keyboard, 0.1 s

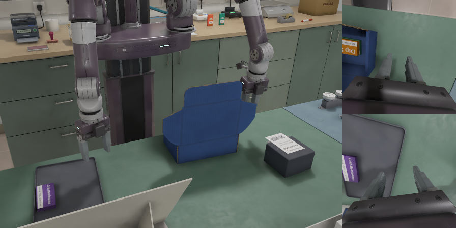R -235 592 863, 0 100 0, 74 0 67, 68. L 305 553 1132, -5 99 15, 94 0 33, 34. Base. Camera 689, 0 46 89, 100 -1 0

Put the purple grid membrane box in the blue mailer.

R> a18 f2 s14 e3
